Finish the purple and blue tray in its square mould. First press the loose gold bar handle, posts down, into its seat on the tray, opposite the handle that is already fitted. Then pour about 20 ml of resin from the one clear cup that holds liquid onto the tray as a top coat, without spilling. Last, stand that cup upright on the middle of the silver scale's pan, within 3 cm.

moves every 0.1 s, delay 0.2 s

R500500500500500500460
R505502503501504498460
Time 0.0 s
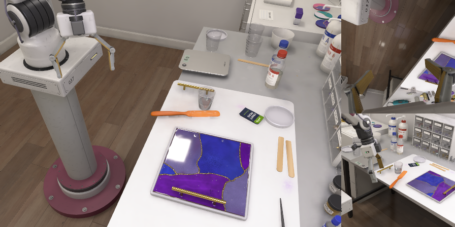C544 R438628423506595471595504532144

R514504508502510496460
R527508515504519492500
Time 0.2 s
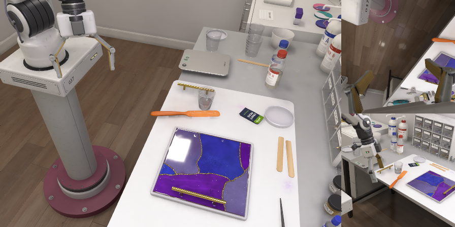C544 R438628423507595471595503532144

R538510521505527489460
R546513525507532487460
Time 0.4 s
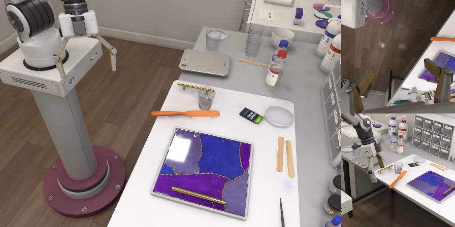C544 R442629425507596472597499523120

R550514527508535486460
R552515528509537485460
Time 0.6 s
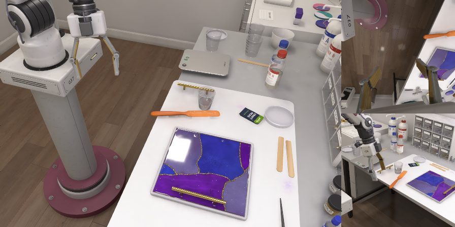C544 R447631428509596473599494510104

R554515529509538485460
R555515530510539485460
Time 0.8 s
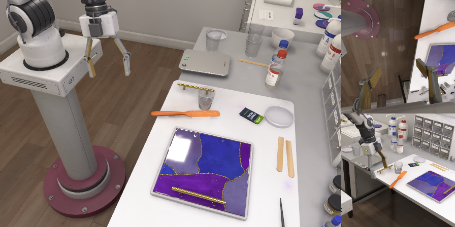C544 R456633433511596475598486489103

R556515530511539486469
R557516531512541486500
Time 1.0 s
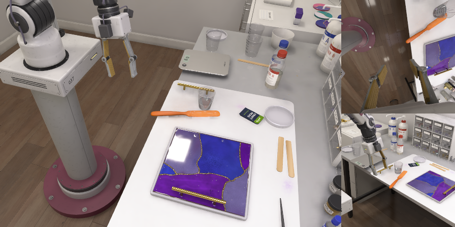C544 R465636437514596476592479466058

R559517532513542486500
R561517533514543485500
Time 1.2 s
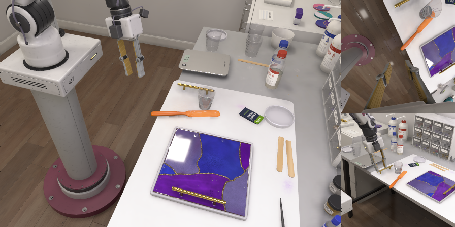C544 R475638442516596479579474445040

R563517534515544486500
R565517535517545486500
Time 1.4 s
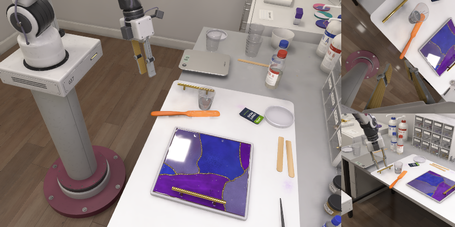C544 R487642449520596481555474421040

R565518535518546487500
R562517533517544488500
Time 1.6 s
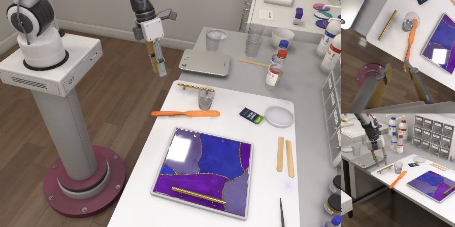C544 R498645455523596484531478407040

R556516530516540489500
R545512524513531491500
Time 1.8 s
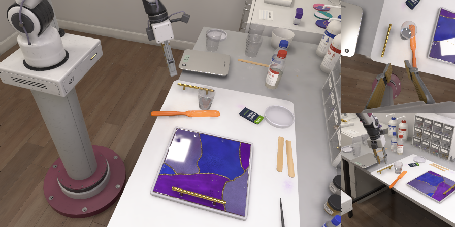C544 R507647459525596487510484402040

R532509517510522493500
R518504509506512496500
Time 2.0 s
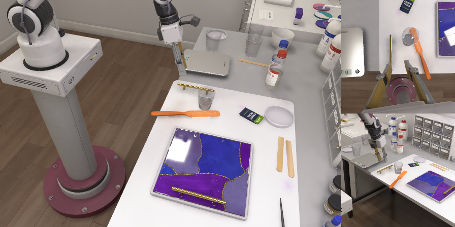C544 R516650464528595489486493401040

hold
hold
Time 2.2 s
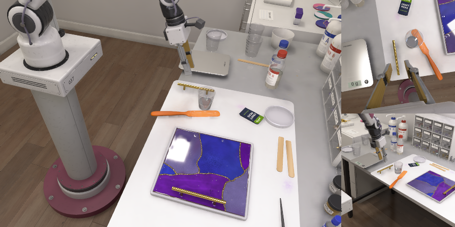C544 R521651467530595490474499404040

R500500500
hold
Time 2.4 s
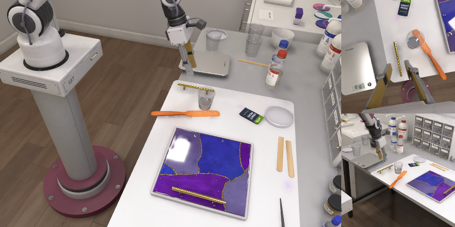C544 R522651467531595491471500404040

R500502500
R502510500
R504520499499501500500
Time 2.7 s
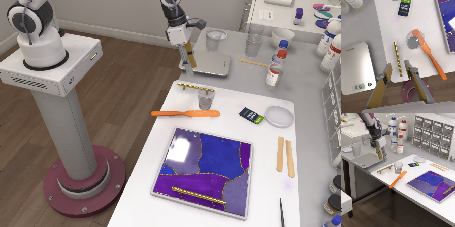C544 R522651467531595491471500404040

R508533499
R510541499
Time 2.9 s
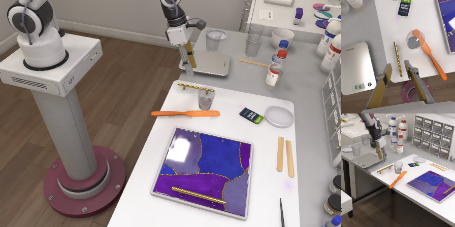C544 R523652467531595491471500404040

R510542499
R509537498
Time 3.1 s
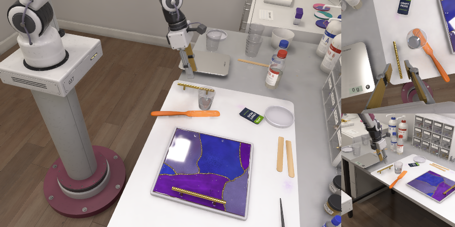C544 R524657467531595490471500404040

R509528498
R507522498
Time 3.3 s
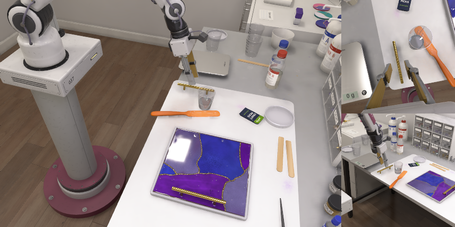C544 R525665467531595490470499404040

R505513499
R502507499
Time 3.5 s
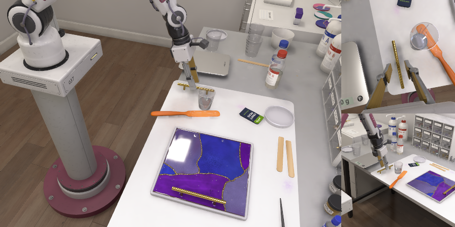C544 R527670466531595490470500404040

hold
hold
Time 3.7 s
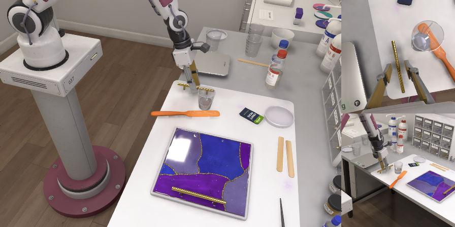C544 R528673466531595490470499404040

hold
R500500500500500500460
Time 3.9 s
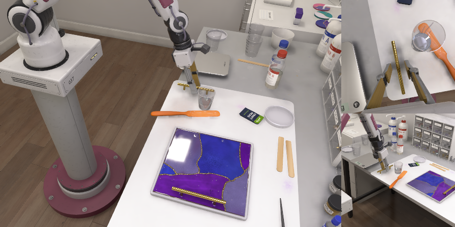C544 R528674466531595490470500404040

hold
hold
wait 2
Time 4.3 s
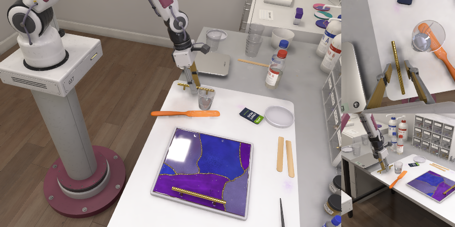C544 R528674466531595490470500404027

hold
hold
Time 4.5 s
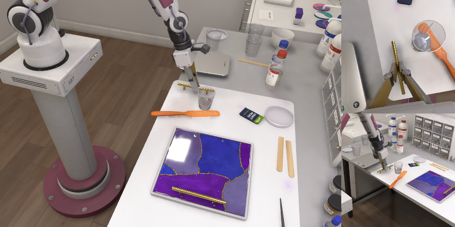C544 R528674466531595490470500404009

hold
R500491500
R500480500
R500463499
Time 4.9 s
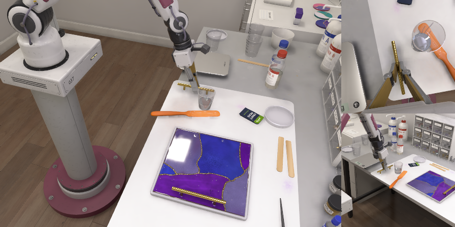C544 R528674466531595490470500404009

R500451496
R502444485
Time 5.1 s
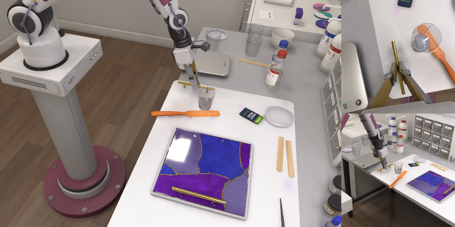C544 R528668466531595490471499404009

R504446472
R506459456
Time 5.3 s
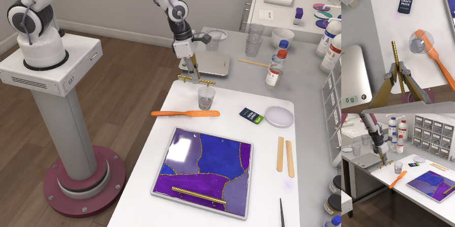C544 R528661465531594490471500404009

R508474445
R509488437
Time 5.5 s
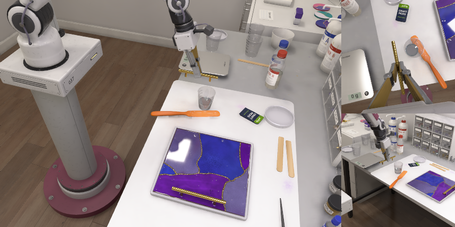C544 R529652460531595490471500404009

R510495433
R510499432
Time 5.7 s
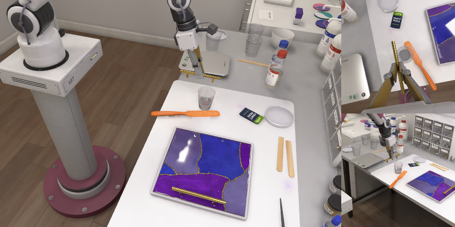C544 R530647448531595491471500404009

R510500432
R510501433
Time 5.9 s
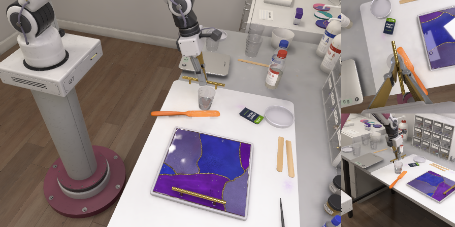C544 R531647439531595491471500404009

R510505434499499499500
R509515438
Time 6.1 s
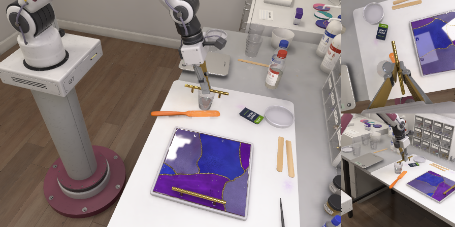C544 R533647428531595491471500404009

R508527444
R506540459
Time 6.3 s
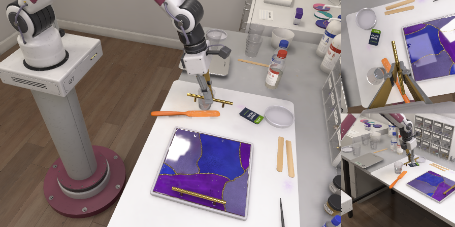C544 R535648416531595491471500404009

R504547474
R501543489
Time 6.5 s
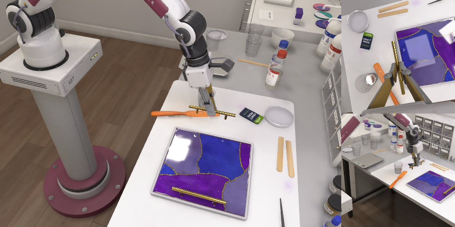C544 R536653407531595491472500404009

R500533496
R500518499
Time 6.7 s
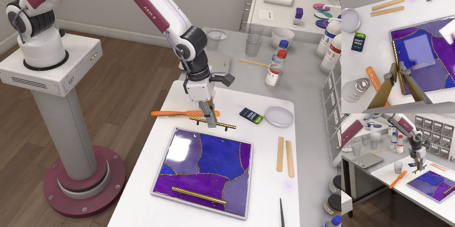C544 R536663402531595490472500404009

R500508500
hold
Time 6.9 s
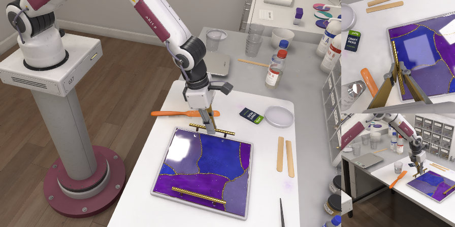C544 R536667402531594490472499404009

hold
hold
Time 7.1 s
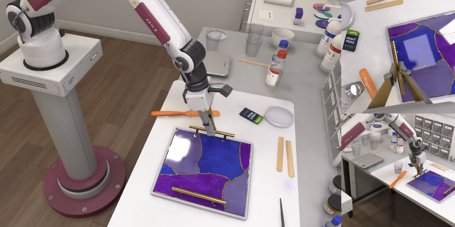C544 R536668402532594490472499404009

R500502500
R500504500501500501500
R500506500
R500506500
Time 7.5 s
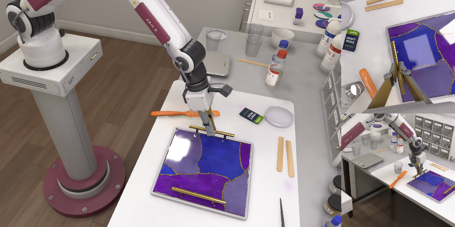C544 R536668402532594490472499404009

R500506500
R500506500
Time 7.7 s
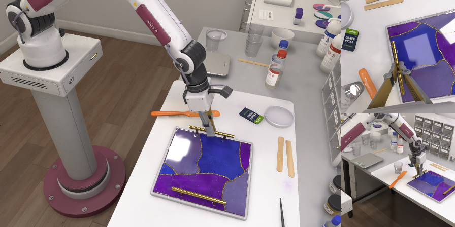C544 R536669402531595491472500404009

R500506500
R500506500
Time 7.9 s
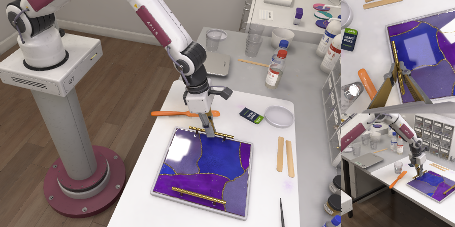C544 R536670402531595491471500404009

R500507500
R500509500
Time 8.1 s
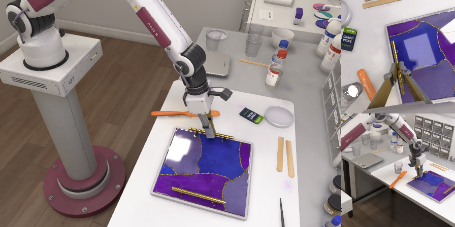C544 R536671402531595491471500404009

R499511500
R499512500
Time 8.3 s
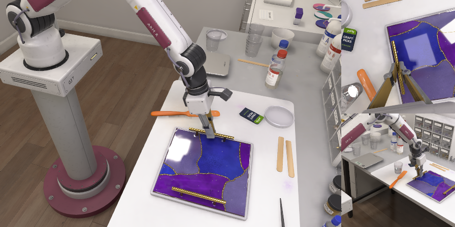C544 R536671402531595491471500404009

R500500500
hold
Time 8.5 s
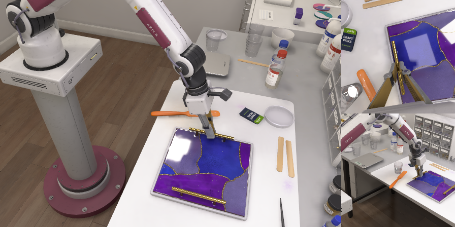C544 R536671402532594491472500404009

hold
hold
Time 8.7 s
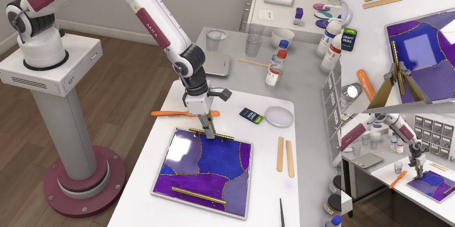C544 R536671402532594491472500404009

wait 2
R500500500500500500540
R500500500500500500540
R500500500500500500540
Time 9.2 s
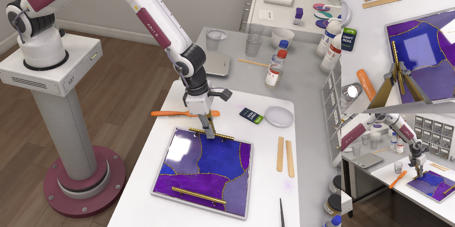C544 R536671402531595491471500404009

R499500500500500501540
R499500500500500501540
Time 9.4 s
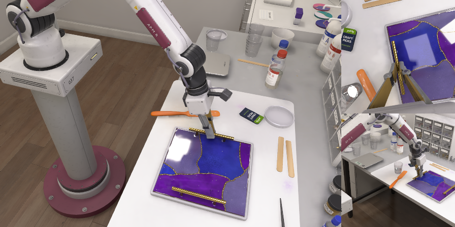C544 R536671402531595491471500404013

R500500500500500500535
hold
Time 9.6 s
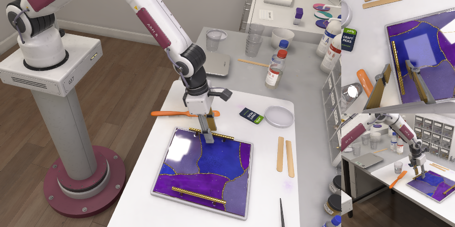C544 R536671402531595491471500404049

hold
hold
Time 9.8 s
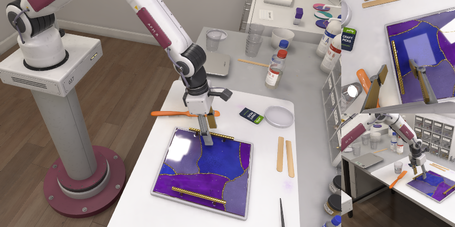C544 R536671402531595491472500404079

hold
R498492501
R497482502
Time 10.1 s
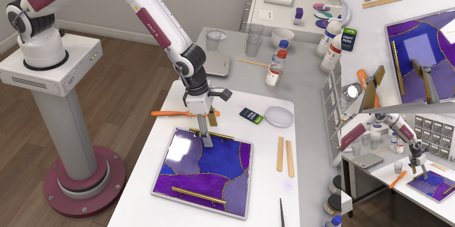C544 R536671402531595491471500404084

R495468506
R494460512
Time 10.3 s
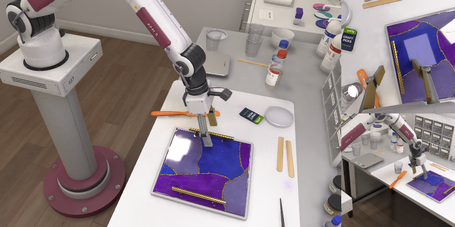C544 R536670402531595491471500404084

R491458525500499500500
R490462538500498500500
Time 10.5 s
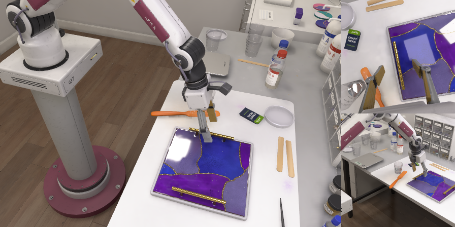C544 R535664403531594491472500404084

R489473551500497500500
R490484557500497499500
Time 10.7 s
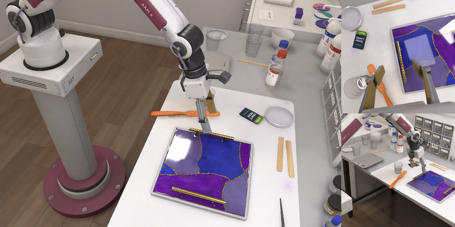C544 R534657407532594491472500404084

R490493561500497499500
R490496561500497499500
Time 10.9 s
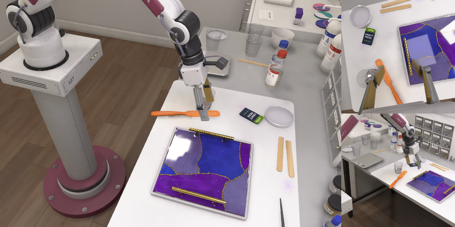C544 R532652416532594491474500404084

R491497558500497499500
R492497552500497499500
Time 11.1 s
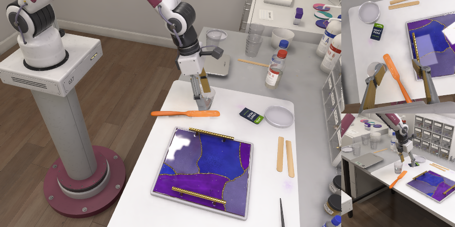C544 R530651429533594491476499403084

R493499541
R495499530
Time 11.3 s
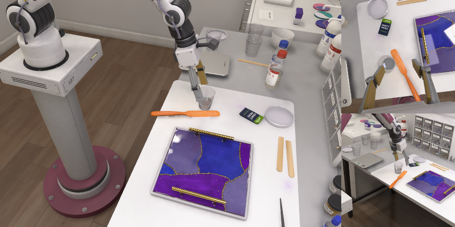C544 R529651436534594491477499403084

R497500517501499500500
hold
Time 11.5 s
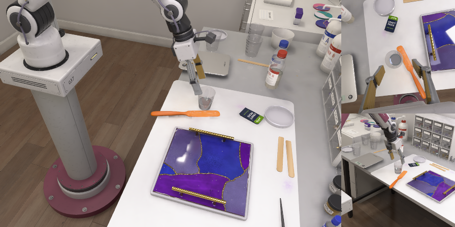C544 R528650443535593491478499402084

hold
hold
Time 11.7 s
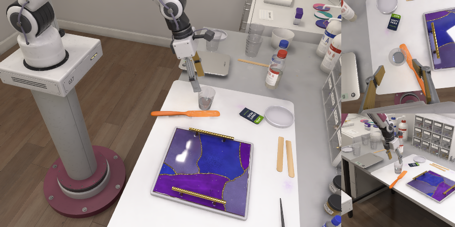C544 R528650446535593492479500402084

hold
R503509498
